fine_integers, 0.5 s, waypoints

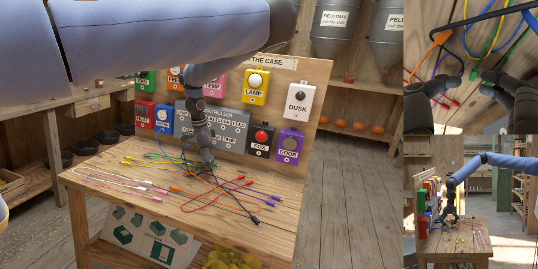R 838 -225 27, 15 -23 -96, 84 55 0, 35, tips 0 -29 158, 15 28 160, -15 28 160. Base. Camera -7 -684 542, 80 48 -37, 54 -84 8
83755,-22546,2694,13726,25434,-1855,3453,0,-2923,15850,1517,2780,15989,-1517,2780,16032,0,0,0

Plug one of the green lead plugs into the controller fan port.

84061,-21799,1505,13712,25445,-1850,1975,0,-2196,15857,1517,1935,15988,-1517,1898,16032,25,3,5
